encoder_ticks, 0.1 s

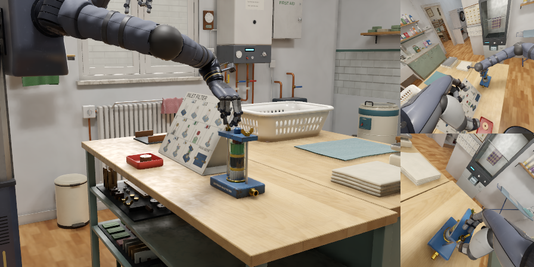R joints 65 55 -79 92 45 -103 123, 533 -417 216, -1 0 -100, 5 -100 0, 29, tips 20 24 125, 24 68 125, 5 68 125, -10 40 66, -22 39 59. L joints 95 28 -53 105 100 -85 40, 424 -8 592, -26 -23 -94, -67 75 0, 47, tips 15 -4 125, 15 -89 126, 6 -43 74, -10 -40 66, -21 -39 59. Torso joints 926. Camera -324 -1482 436, 56 81 -19, 82 -57 0
2791,2671,1149,3100,2562,880,3449,29,20,24,125,24,68,125,5,68,125,-10,40,66,-22,39,59,3124,2372,1444,3238,3183,1079,2498,47,15,-4,125,15,-89,126,6,-43,74,-10,-40,66,-21,-39,59,926

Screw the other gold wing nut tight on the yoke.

2814,2697,1143,3135,2560,895,3396,19,27,31,122,24,68,125,5,65,123,-10,40,66,-21,39,60,3125,2371,1444,3237,3183,1079,2498,47,15,-4,125,15,-88,126,6,-43,74,-10,-41,66,-21,-40,59,926
